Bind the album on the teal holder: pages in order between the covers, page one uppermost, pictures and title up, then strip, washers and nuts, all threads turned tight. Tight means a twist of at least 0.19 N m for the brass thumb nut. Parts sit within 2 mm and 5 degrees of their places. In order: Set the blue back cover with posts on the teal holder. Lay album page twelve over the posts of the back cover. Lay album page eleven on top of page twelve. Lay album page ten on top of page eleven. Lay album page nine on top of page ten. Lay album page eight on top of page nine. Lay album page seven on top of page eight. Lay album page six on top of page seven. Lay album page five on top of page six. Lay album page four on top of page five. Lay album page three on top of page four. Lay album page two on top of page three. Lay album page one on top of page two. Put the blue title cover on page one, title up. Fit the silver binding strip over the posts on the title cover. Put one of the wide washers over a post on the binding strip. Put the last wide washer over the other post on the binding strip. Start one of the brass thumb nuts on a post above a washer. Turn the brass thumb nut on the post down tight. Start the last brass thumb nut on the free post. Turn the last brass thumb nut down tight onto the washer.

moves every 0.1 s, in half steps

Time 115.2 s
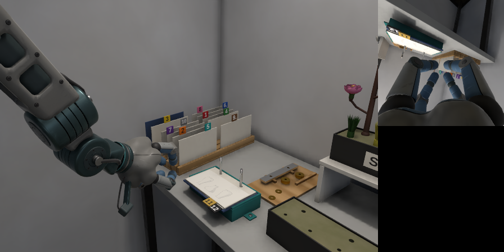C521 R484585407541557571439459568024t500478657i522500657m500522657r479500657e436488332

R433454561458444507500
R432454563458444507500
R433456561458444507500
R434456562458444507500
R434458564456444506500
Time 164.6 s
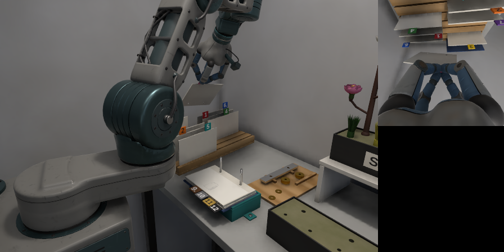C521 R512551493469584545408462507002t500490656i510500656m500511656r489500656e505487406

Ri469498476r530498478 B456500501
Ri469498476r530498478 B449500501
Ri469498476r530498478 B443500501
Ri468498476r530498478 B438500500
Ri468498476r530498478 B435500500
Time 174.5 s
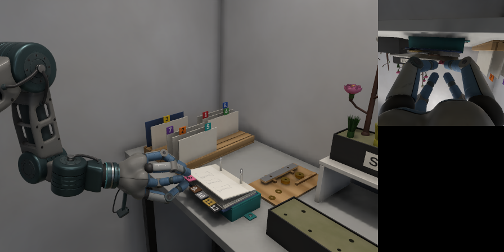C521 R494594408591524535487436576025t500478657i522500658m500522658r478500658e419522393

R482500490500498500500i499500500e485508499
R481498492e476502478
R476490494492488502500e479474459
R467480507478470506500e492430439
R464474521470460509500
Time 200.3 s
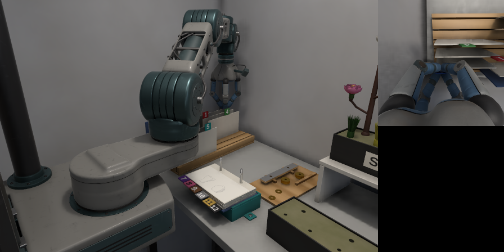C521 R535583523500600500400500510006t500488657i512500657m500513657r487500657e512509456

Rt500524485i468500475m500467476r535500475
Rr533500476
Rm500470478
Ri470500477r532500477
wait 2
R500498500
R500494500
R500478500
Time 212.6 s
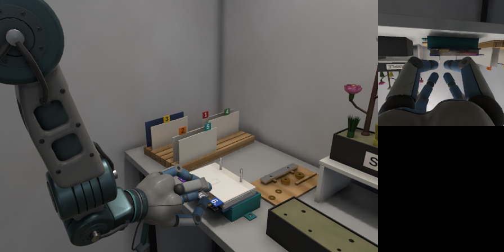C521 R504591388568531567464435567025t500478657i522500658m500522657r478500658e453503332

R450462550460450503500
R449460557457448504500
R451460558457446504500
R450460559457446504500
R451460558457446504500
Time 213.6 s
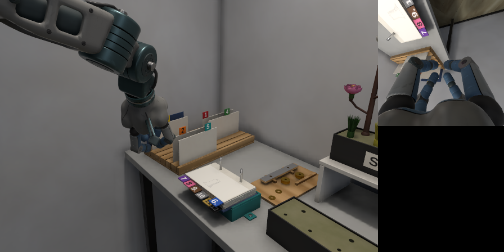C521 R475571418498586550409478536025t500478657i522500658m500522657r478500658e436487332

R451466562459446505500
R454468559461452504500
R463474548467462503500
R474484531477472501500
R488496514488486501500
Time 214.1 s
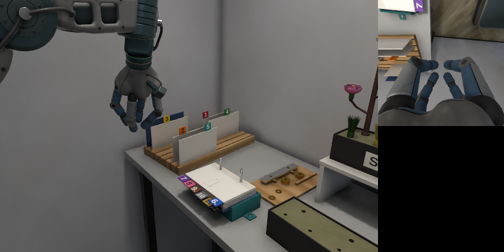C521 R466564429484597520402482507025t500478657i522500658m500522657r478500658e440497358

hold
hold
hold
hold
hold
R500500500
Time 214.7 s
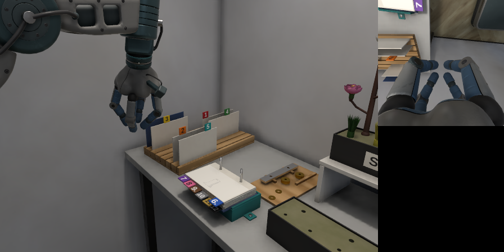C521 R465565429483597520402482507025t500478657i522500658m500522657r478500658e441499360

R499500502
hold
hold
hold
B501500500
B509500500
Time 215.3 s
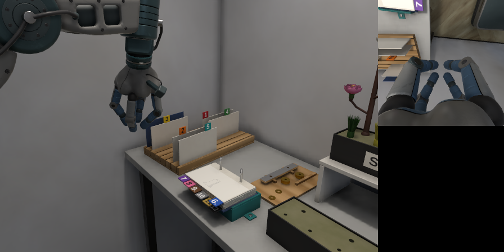C521 R465565430483597520402482507025t500478657i522500658m500522657r478500658e441499360

B521500500
B534500500
B544500500
B552500500
B558500500
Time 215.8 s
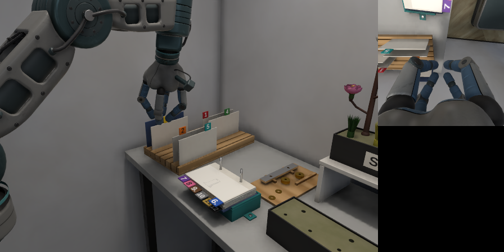C521 R484565443483597520402482507025t500478657i522500658m500522657r478500658e457499372

B561500500
B561500500
B558500501
B552500501
B544500500
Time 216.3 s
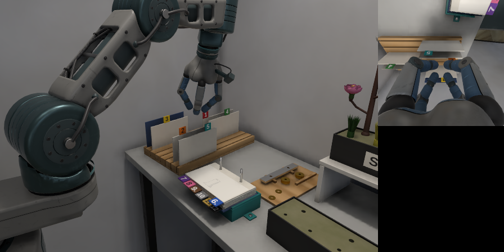C521 R509565463483597520402481507025t500478657i522500658m500522657r478500658e482499392

B534500500
B521500500
B508500500
hold
hold
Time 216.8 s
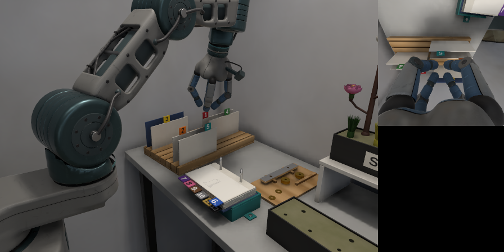C521 R515565467483597520402482507025t500478657i522500658m500522657r478500658e490499398

hold
hold
hold
hold
hold
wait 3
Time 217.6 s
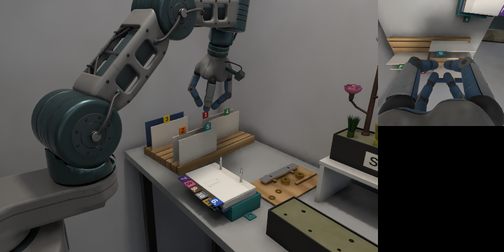C521 R515565467483597520402482507025t500478657i522500658m500522657r478500658e490499398

R501526503488500489500e483500502
R501552503476500480500e467506510
R495562502473500479500e461516522
R497560501477502479500e461520529
R498552499483502484500
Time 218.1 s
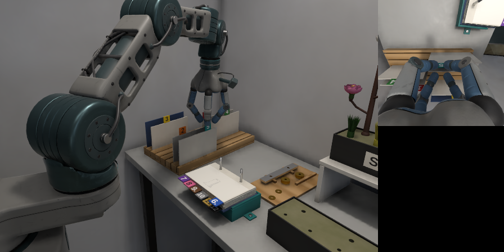C521 R515578467498600502400497509024t500478657i522500658m500522657r478500658e484502402

R498536499
R498522499
hold
hold
hold
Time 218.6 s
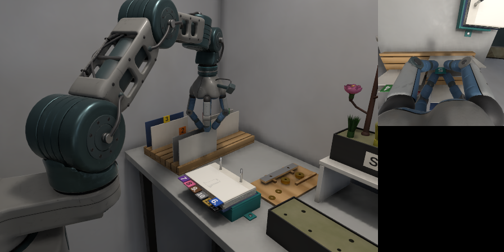C521 R515582467500600500400500510024t500478657i522500658m500522657r478500658e482503404

R500500500t500505500i495500500m500496500r505500500
hold
Rt500505500i494500500m500496500r506500500
Rt500505500i494500500m500496500r506500500
Rt500505500i494500500m500496500r506500500
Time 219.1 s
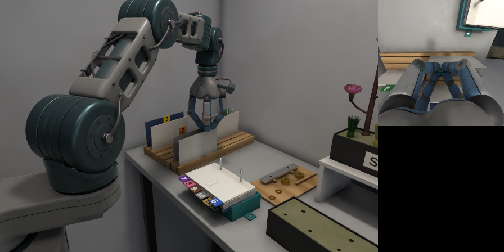C521 R515582467500600500400500510013t500485658i515500658m500517657r485500658e482503404

Rt500505500i494500500m500496500r506500500
Rt500500499i499500499m500495500r501500499
R500496500t500500499m500495500r500500499
R500480500t500506497i490500495m500494497r510500495
R501462498t500516492i477500487m500482488r523500487
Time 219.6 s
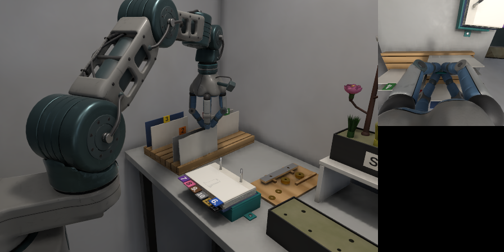C521 R515580467500600500400500510007t500487657i513500657m500513658r487500658e482503404

R508454493510500507500t500523487i466500478m500471479r534500478
R516454483519500515500t500523486i465500475m500469477r535500475
R526452469527504521500
R526450457532508524500
R521448445532516524500
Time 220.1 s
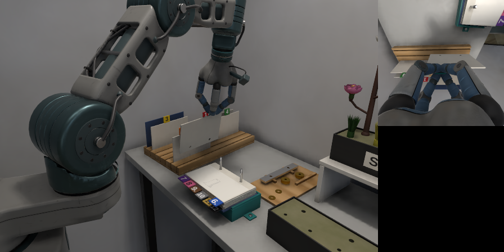C521 R520567461486597521402484512003t500489656i511500657m500512656r489500657e490497392

R520444434532526522500
R519442431530532521500
R517442434528532520500
R515454447524526515500
R510468460518518512500
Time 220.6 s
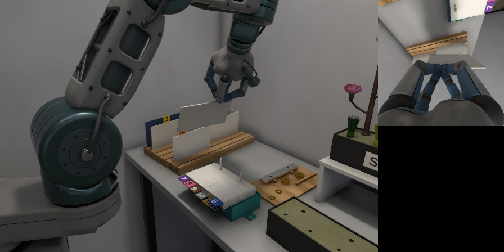C521 R524552446482586548411465530003t500489656i511500657m500512656r489500657e490487369

R504482480510510507500
hold
hold
hold
R501500498
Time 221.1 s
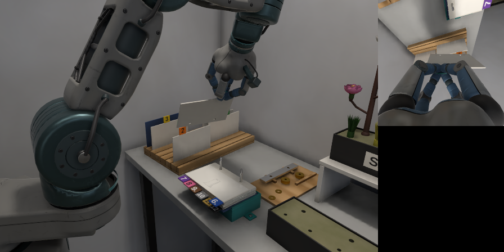C521 R524551444481584551413462531003t500489656i511500657m500512656r489500657e490486366

hold
R501500498
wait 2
Ri467499476m500469477r534499475
R500500500
hold
B497500500
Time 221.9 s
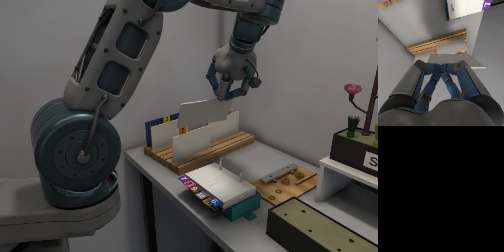C521 R525551444481584551413462531003t500489656i511500657m500511656r489500657e490486366

B488500500
B475500500
B463500500
B453500501
B446500501
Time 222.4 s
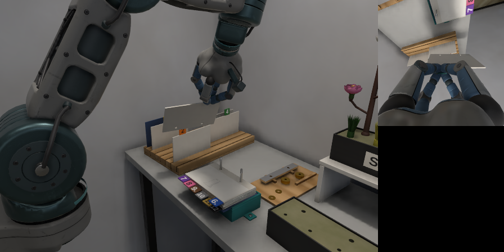C521 R512551435481584551413462531003t500489656i511500657m500511656r489500657e478486356

B441500501
Rt500521487i467499476r534499475 B438500500
Ri467499476r534499475 B439500500
Ri467499476r534499475 B443500500
Ri467499476r534499475 B450500501
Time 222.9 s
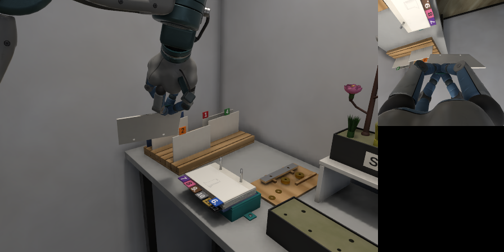C521 R485551415481584551413462531003t500489656i511500657m500511656r489500657e451486336

Ri467499476r534499475 B459500501
Ri467498476r534498475 B469500500
Ri467498476r534498475 B481500500
Ri467498476r534498475
Ri467498476m500469476r534498475
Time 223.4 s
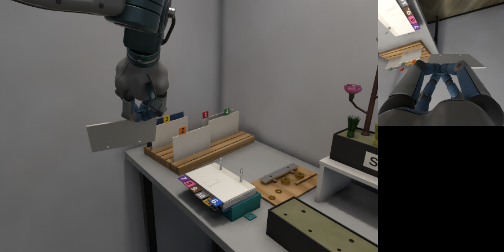C521 R473551406481584551413462531003t500489656i511500657m500511656r489500657e440486328

Ri467498476r534498475
Ri467498476r534498475
Ri467498476r534498475
Ri467498476r534498475
Ri467498476r534498475
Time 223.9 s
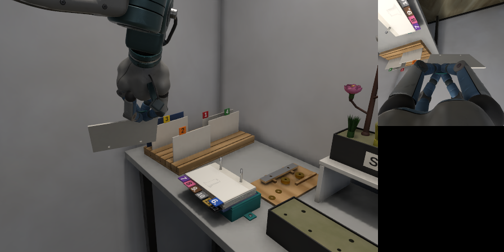C521 R474551406481584551413462531003t500489656i511500657m500511656r489500657e440486328

Ri467498476r534498475
Ri467498476r534498475
Ri467498476r534498475
Ri467498476r534498475
R511508497507514499500i467498476r534498475
R528518490516532495500i467498476r534498475
R540524481522542494500i467498476r534498475
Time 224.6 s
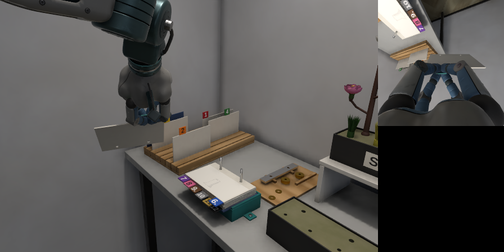C521 R478553405491580559417461540003t500489656i511500657m500511656r489500657e437484324

R543528480524544493500i467498476r534498475
R544530483523544492500i467498476r534498475
R543530484523546492500i467498476r534498475
R541528483523546492500i467498476r534498475
R541528483524546493500i467498476r534498475
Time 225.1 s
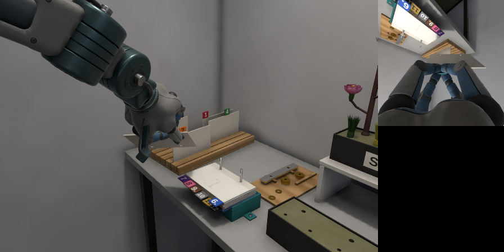C521 R490561402523565572436454562003t500489656i511500657m500511656r489500657e430480317

R543528484524546493500i467498476r534498475
R543530484523546492500i467497476r534497475
R541530488523546492500i467497476r534497475
R541530488524546493500i467497476r534497475
R539528487522544494500i467497476r534497475
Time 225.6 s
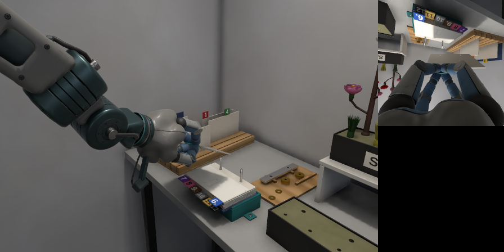C521 R502568398556547568461443572003t500489656i511500657m500511656r489500657e432481323

R536528488520540493500i467497476r534497475
R533532490521536491500i467497476r534497475
R528538490521534491500i467497476r534497475
R517538493517524489500i467497476r534497475
R505540496514512487500i467497476r534497475
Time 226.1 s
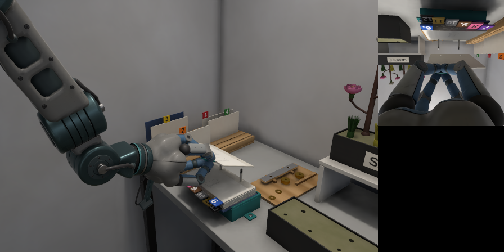C521 R510577395576531557475433570003t500489656i511500657m500511656r489500657e438488341

R500532496510506490500i467497476r534497475
R499522497507502492500i467497476r534497475
R497510501i467497476r534497475
Ri467497476r534497475
Ri467497476r534497475
Ri467497476r534497475
Ri467497476r534497475
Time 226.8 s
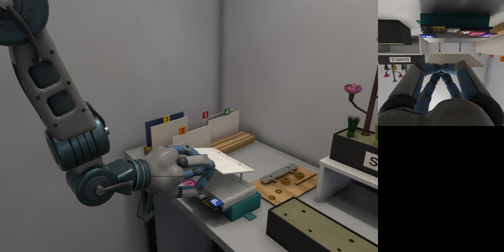C521 R510581395578525557473431567003t500489656i511500657m500511656r489500657e444494347

Ri467497476r534497475
Ri467497476r534497475
Ri467497476r534497475
Ri467497476r534497475
R503504499i467497476r534497475
R506506501500502500500i467497476r534497475
R506508501i467497476r534497475
R504510500i467497476r534497475
R504510497i467497476r534497475
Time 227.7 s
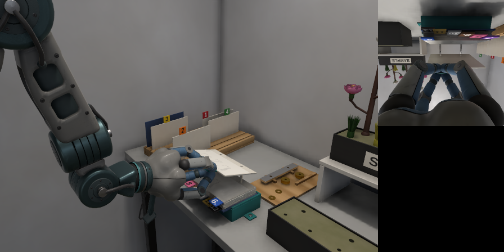C521 R511582395579525556473431568003t500489656i511500657m500511656r489500657e445496348

R500508500i467497476r534497475
R498508504i467497476r534497475
R499510502i468497476r534497475
R501510498i468497476r534497475
R501510498i467497476r534497475
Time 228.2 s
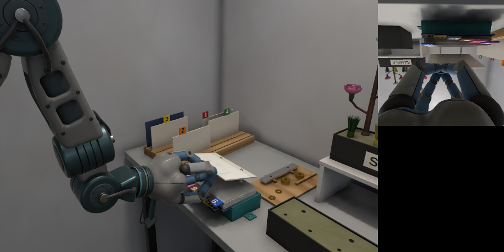C521 R511585395579525556473431568003t500489656i511500657m500511656r489500657e447498349

R501508498i467497476r534497475
R500508500i468497476r534497475
R497508501i468497476r534497475
R499508502i468497476r534497475
R501506498i468497476r534497475
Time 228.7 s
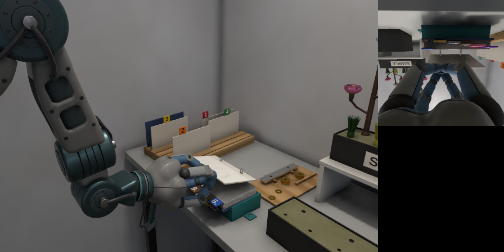C521 R511587395579525556473431568003t500489656i511500657m500511656r489500657e448500350

R501506498i468496476r534497475
R500506500i468496476r534497475
Ri468496476r534496475
Ri468496476r534496475
Ri468496476r534496475
Ri468496476r534496475
R500502500t500517490i473497482m500474482r528497481
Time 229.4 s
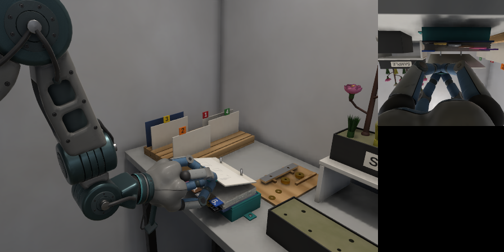C521 R511588395579525556473431568003t500489656i511500657m500511656r489500657e449501351

R501512498t500507497i489499494m500490494r511499494
R501522498t500499500i501500500m500501500r499500500
R501518498t500497500i503500500m500503500r497500500
R502508501t500495500i504500500m500505500r496500500
R493502496t500491499i509500499m500509500r490500499
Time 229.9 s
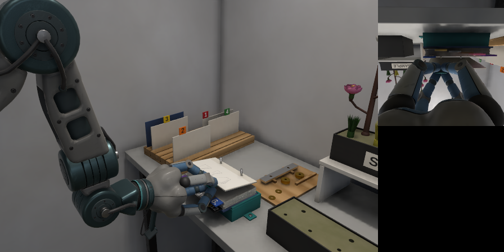C521 R511592394579525557473431568010t500486657i514500657m500515656r486500658e451504352

R482500488t500491500i510500500m500511501r490500500
R469498481498500499500t500495500i507500500m500505501r493500500
R461496479496496500500t500499501i502500500m500501501r498500500
R455488503486482501500r501500500
R452476531473466504500i499500500e457446436
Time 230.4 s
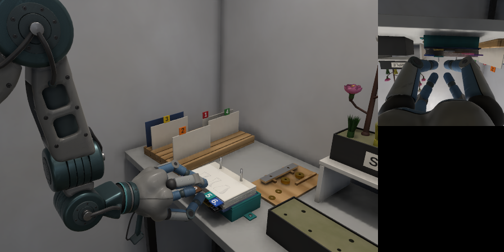C521 R502591392575528559470435570025t500478657i522500657m500522658r477500657e448500350

R447468548466456504500
R439464558460448506500
R435464565458444507500
R434460567458444507500
R437460566458444507500
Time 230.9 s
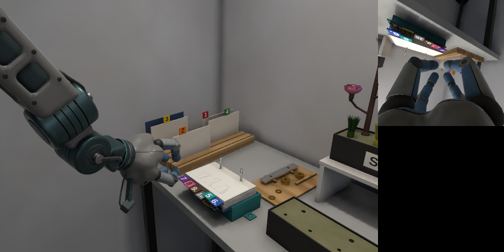C521 R486583407544555571441458569024t500478657i522500657m500522658r478500657e434486330

R439462567458444507500
R439462567458444507500
R442462566458446507500
R441462568458446507500
R441464568456446506500
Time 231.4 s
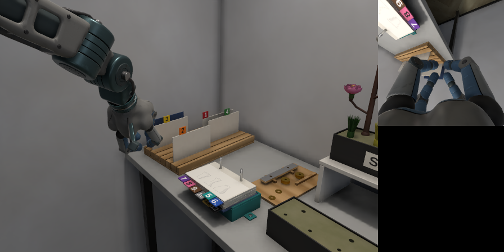C521 R469573424506582556413477544024t500478657i522500657m500522658r478500657e430485336

R438466569456446506500
R438466569458448507500
R447472560465456506500
R462480545473466504500
R478490524483480502500
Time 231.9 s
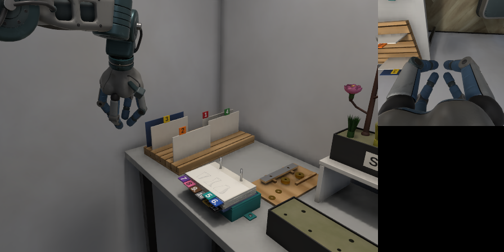C521 R454565439485596523402482510024t500478657i522500657m500522658r478500657e433496363

R493498510493492501500
hold
hold
hold
hold
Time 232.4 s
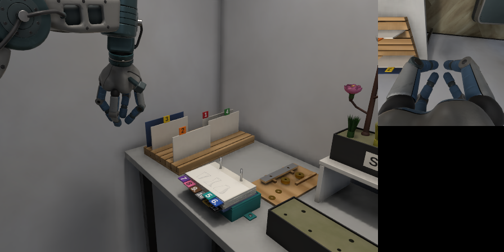C521 R453565440484597519402482507024t500478657i522500657m500522658r478500657e433498367

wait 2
R497500501
hold
R500500500
hold
B501500500
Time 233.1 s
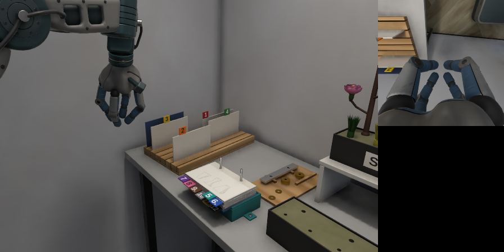C521 R453565440484597519402482508024t500478657i522500657m500522658r478500657e433498367

B506500500
B515500500
B526500500
B535500500
B543500500
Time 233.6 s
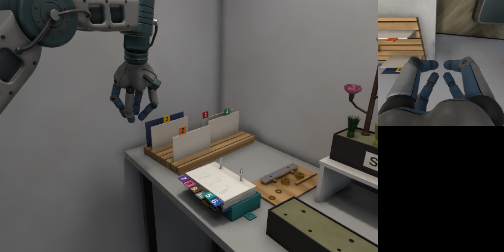C521 R463565448484597519402482508024t500478657i522500657m500522658r478500657e442498373

B550500500
B556500500
B560500500
B564500500
B566500500
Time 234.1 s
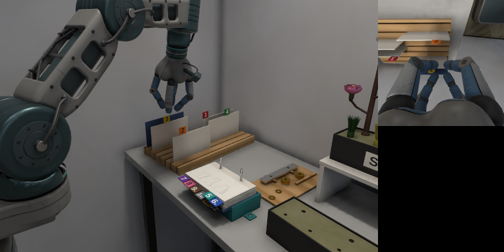C521 R489565468484597519402482508024t500478657i522500657m500522658r478500657e467498392

B567500500
B566500500
B564500500
B560500500
B555500500
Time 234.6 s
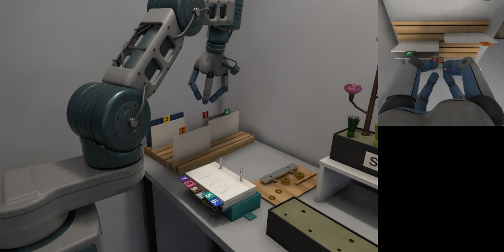C521 R517565490484597519402482508024t500478657i522500657m500522658r478500657e496498414

B548500500
B541500500
B533500500
B524500500
B515500500
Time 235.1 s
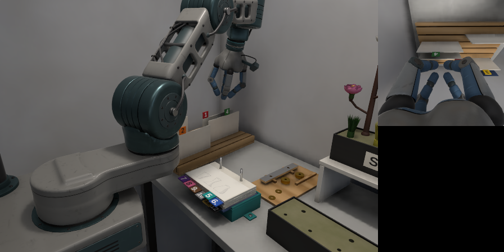C521 R532565501484597519402482508024t500478657i522500657m500522658r478500657e512498427

hold
hold
hold
hold
hold
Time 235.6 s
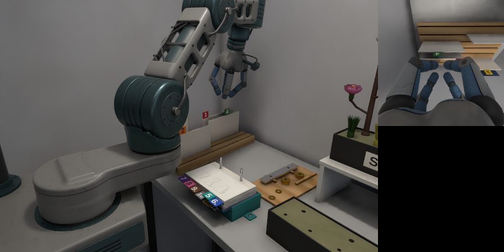C521 R533565501484597519402482508024t500478657i522500657m500522658r478500657e513498428

hold
hold
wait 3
R507532508486500488500
R510564515472500476500
R506572515470500475500
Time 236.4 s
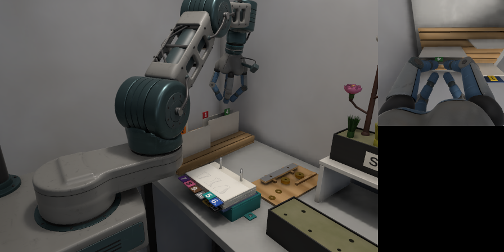C521 R534572503491599510401491509024t500478657i522500657m500522658r478500657e511502432

R504560509479500480500
R504544502489502487500
R500530500
R500514500
R500504500
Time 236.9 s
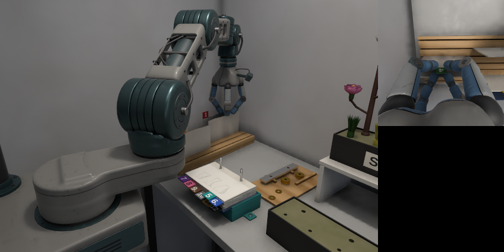C521 R535583503500600499401501510024t500478657i522500657m500522658r478500657e507509438

hold
hold
Rt500505500i496500500m500495500r505500500
hold
Rt500505500i495500500m500495500r505500500
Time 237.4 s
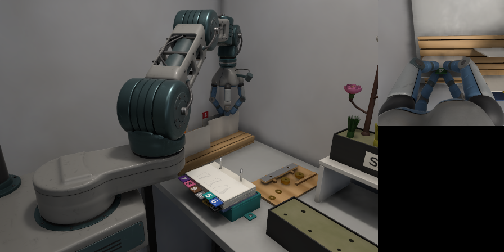C521 R535583503501600499401501510018t500482658i519500657m500519658r482500657e507509438

Rt500505500i495500500m500494500r505500500
Rt500505500i495500500m500495500r505500500
Rt500505500i495500500m500494500r505500500
Rt500500499i495500500m500499500r501500500
Rt500505497i493500497m500492496r507500496
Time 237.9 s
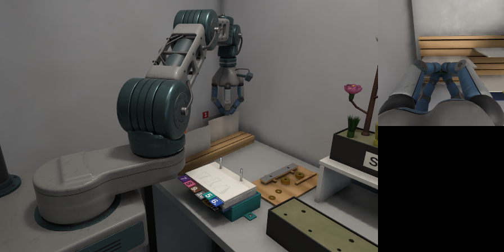C521 R535583503501600500401501510008t500486658i514500658m500514659r486500658e507509438

Rt500514492i481500488m500479487r520500488
Rt500522487i470500478m500468477r531500478
Rt500522486i469500476m500467475r533500476
Ri470500477
Rm500468476r531500477
hold
R500498500
hold
